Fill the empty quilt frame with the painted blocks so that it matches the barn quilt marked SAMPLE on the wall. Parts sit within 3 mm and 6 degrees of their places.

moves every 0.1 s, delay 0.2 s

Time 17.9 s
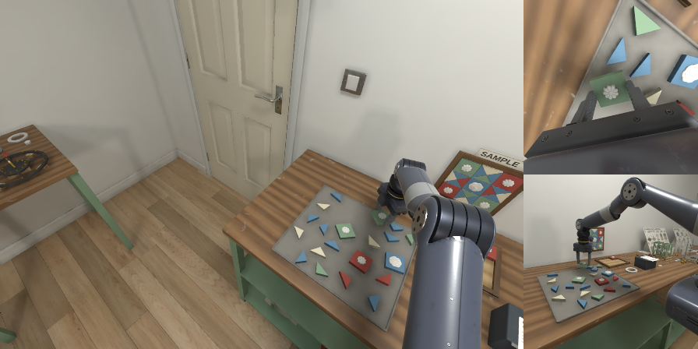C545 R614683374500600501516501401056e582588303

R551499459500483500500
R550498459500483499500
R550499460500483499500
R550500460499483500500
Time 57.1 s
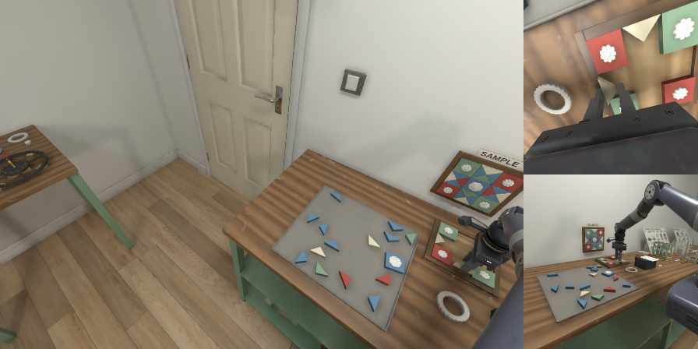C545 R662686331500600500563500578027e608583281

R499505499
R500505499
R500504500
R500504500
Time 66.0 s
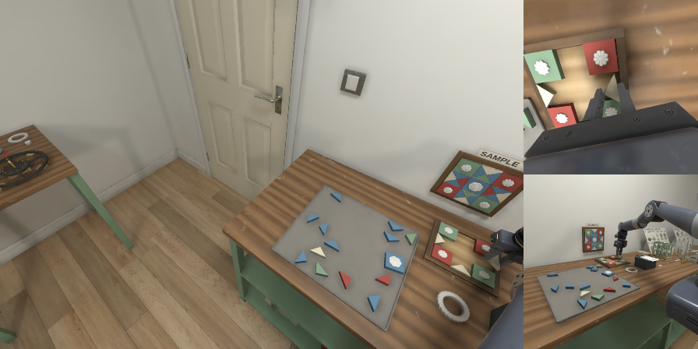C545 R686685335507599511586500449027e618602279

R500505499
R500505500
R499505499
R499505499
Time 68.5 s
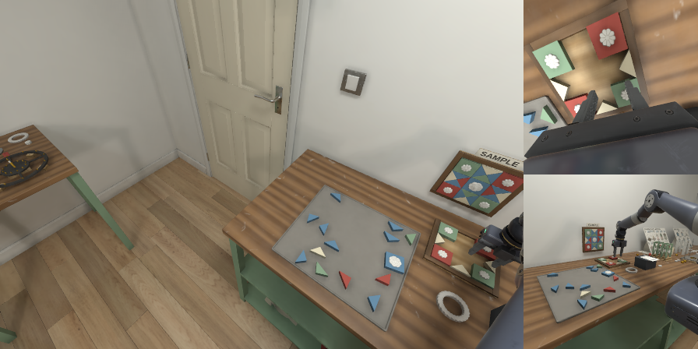C545 R673683335503600507573503432052e613591280

R437499504495507508500
R437499504496507508500
R436500504496507508500
R439500503495507507500
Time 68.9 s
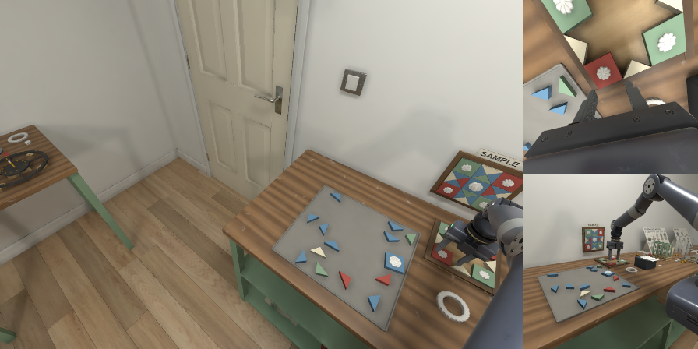C545 R646683337492600501565506424052e603579283

R438499504495507507500
R437499504495507508500
R437499504495508508500
R438499504495507507500
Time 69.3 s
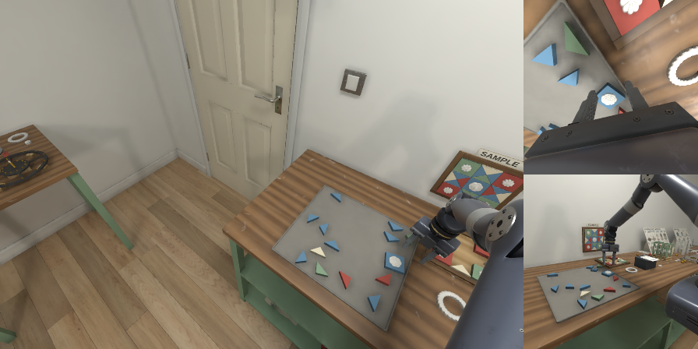C545 R619683339482598496556507417052e593572287

R438498504495507507500
R438499503494507507500
R437499503494507507500
R439498504494507507500
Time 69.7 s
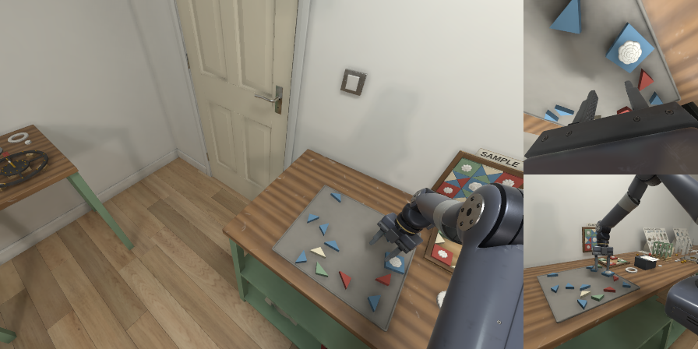C545 R591683341471595491545505411052e582568291

R439498504494507507500
R443500503494506506500
R447502503495505505500
R461503502496504504500
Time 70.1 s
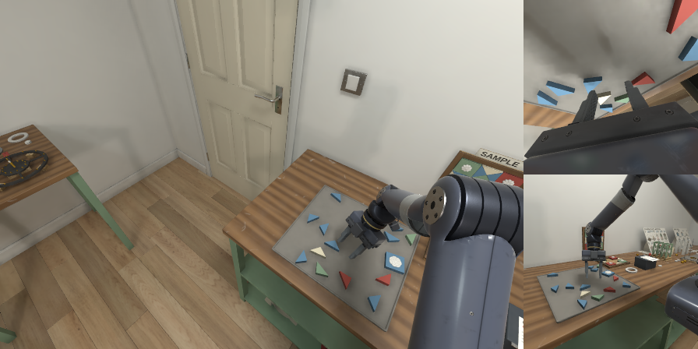C545 R565682343461591485536500407052e571567295

R478504501498502503500
R491503500
hold
R500499499
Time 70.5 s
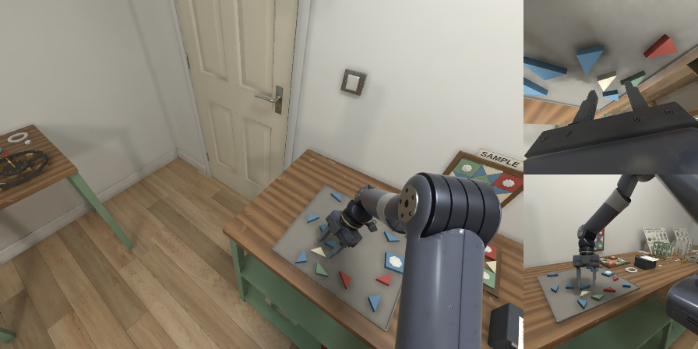C545 R550684344456588482531496405052e564569299

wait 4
R502499498
hold
hold
hold
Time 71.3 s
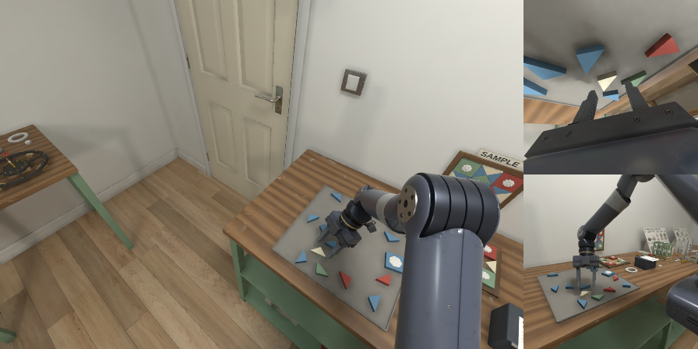C545 R550684344456588482532497405052e564569299

R500504499500501500500
R501508499
R501512499500501501500
R501513500
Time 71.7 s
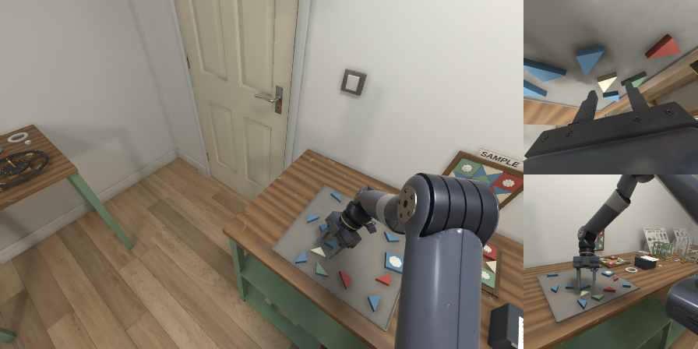C545 R550686344456588482531497405052e564570299

R501510499
R501505499
R500502498
R500500499500500500483
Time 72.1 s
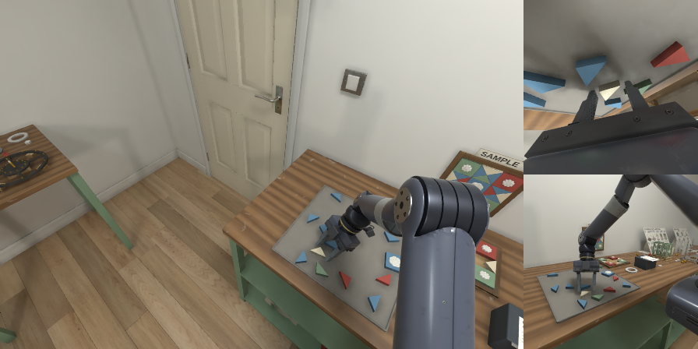C545 R551690344455588483530497405052e565573301

hold
hold
R500499498
R500498498
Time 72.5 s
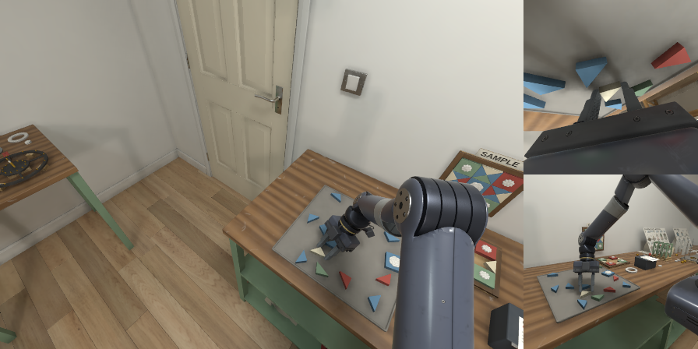C545 R551691344455588483530497405039e565574301

R500494499500500500495
R501488499
R505478499502497499500
R512471500505493499500
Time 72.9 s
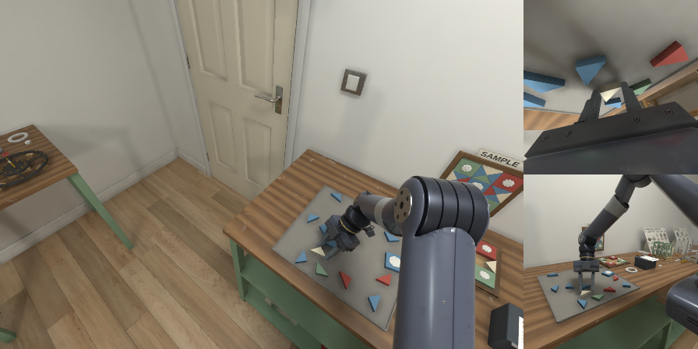C545 R551689344455587483530497405039e565573301

R526474501510483498500
R542483503515474496500
R553492505518467494500
R559498506518462493500
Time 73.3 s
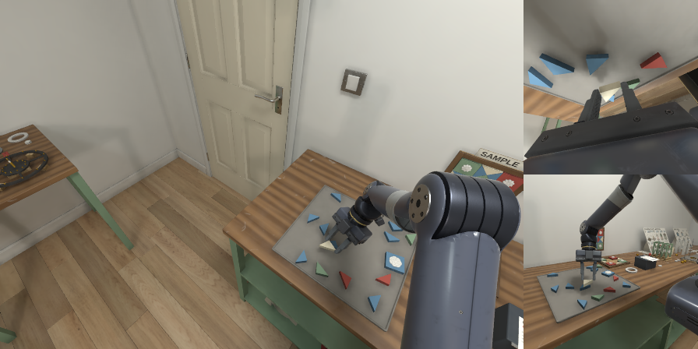C545 R559679345460590485547506412039e566566296

R560500506517460492500
R560501506516459491500
R562500506514458490500
R561500506512458489500
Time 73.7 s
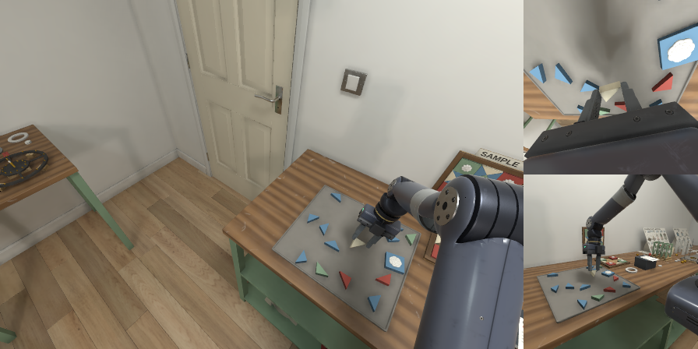C545 R584678348476597492588518455039e573565293

R561500506510458488500
R561500506508458487500
R562499506506457486500
R560499505504458486500
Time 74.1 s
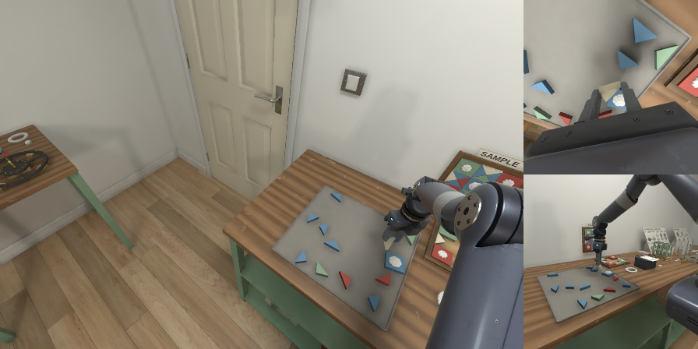C545 R611679351495600499598505519039e581568291

R561499506502457485500
R561499506501458484500
R561499506499458483500
R560499506496459483500
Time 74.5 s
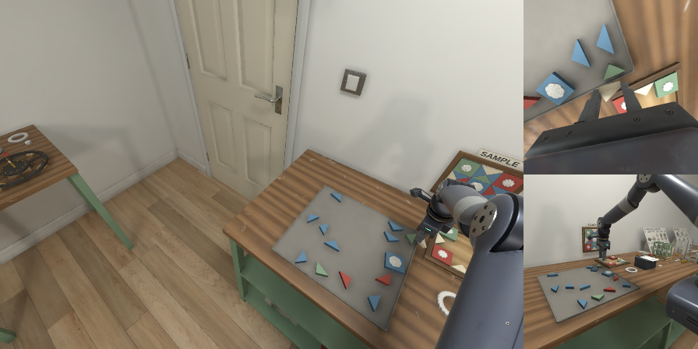C545 R637678354513599507566486574039e589573290

R561499507494459482500
R561500507493460481500
R555507505493464482500
R547514505493469484500
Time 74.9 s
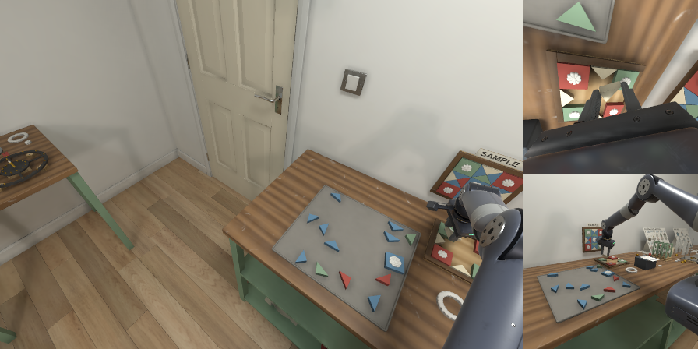C545 R664678357531594515505483598039e598581290

R533514504494479488500
R517510502497489493500
R506505500
R501502499500499499500
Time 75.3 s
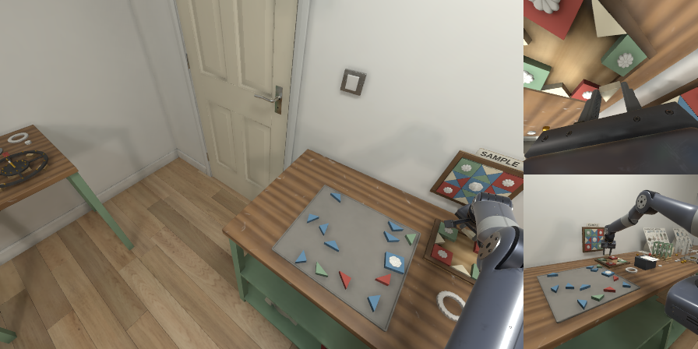C545 R681683358542589520465496594039e605594290

hold
hold
hold
hold
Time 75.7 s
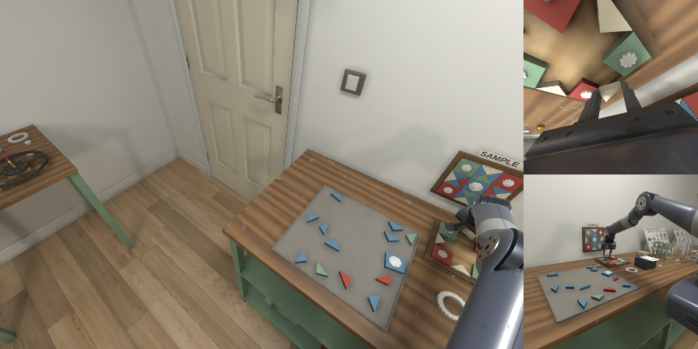C545 R682684359543588521463497593039e606595290

R499499500
hold
R499499500
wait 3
R499501499500499500500
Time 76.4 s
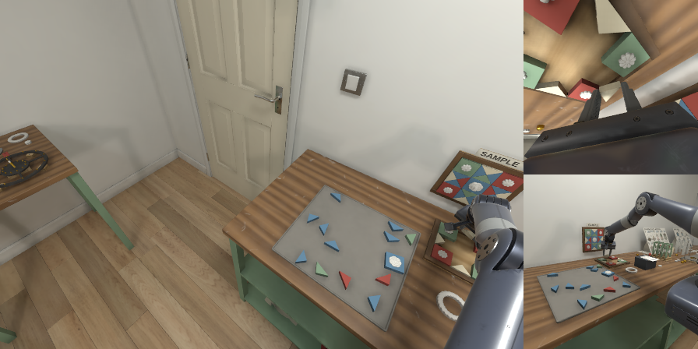C545 R682684359543588521463497593039e606595290

R498504499500498500500
R498505499
R498504499500499500500
R499504499
R499504499
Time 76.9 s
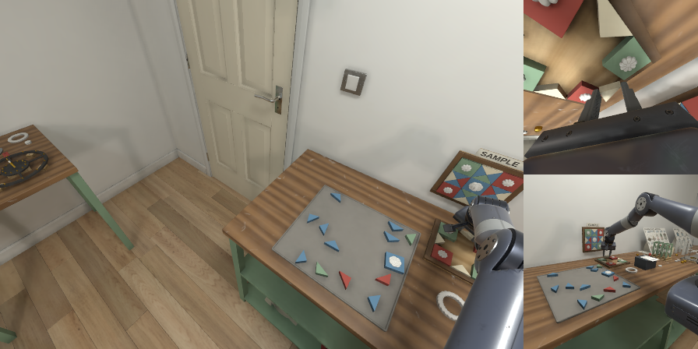C545 R682686359543588521461497592039e606596290

R500504499
R500503499
R500502500501503500500
R501501501501508500500
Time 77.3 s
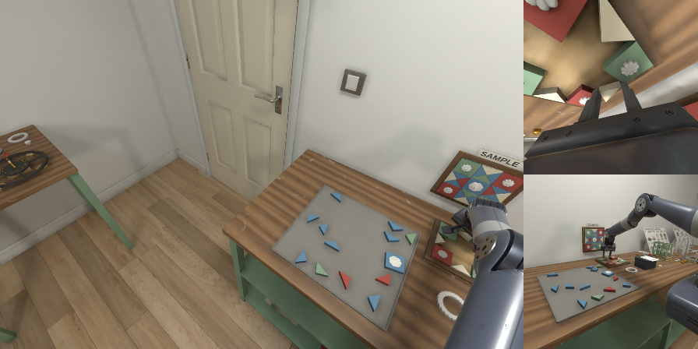C545 R681688359543588521461497592039e606597290

R501500503500511500500
R501500503500512500500
R502500503500512500500
R502500503500512500500
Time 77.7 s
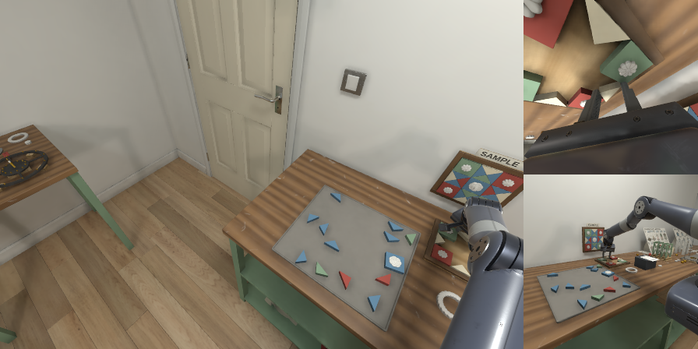C545 R682689360544588518470496595039e606600292

R501500503500509499500
R500500501500504499500
R500499500500501500500
R500499499
